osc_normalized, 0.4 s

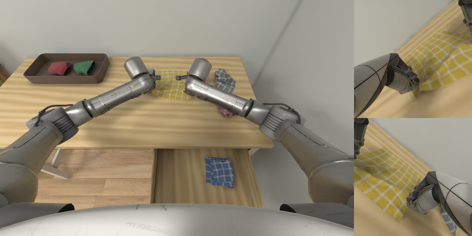R 721 -72 868, 0 0 -100, 100 2 0, 0, tips 17 42 133, 25 52 135, 6 54 135, -11 55 132. L 731 138 867, 0 0 -100, -100 10 0, 0, tips 17 -42 135, 25 -55 136, 7 -55 136, -12 -51 132. Base. Head 0 56. Camera 128 0 1459, 56 0 -83, 0 -100 0

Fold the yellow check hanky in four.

[0.000, 0.000, 0.000, 0.000, 0.000, 0.000, 0.35, -0.025, -0.147, 0.004, 0.005, 0.153, 0.009, 0.001, 0.133, 0.001, 0.000, 0.136, 0.000, 0.000, 0.000, 0.000, 0.000, 0.000, 0.000, 1.00, 0.000, 0.000, 0.000, 0.000, 0.000, 0.000, 0.000, 0.000, 0.000, 0.000, 0.000, 0.000, 0.000, 0.000, 0.000, 0.000, 0.000]
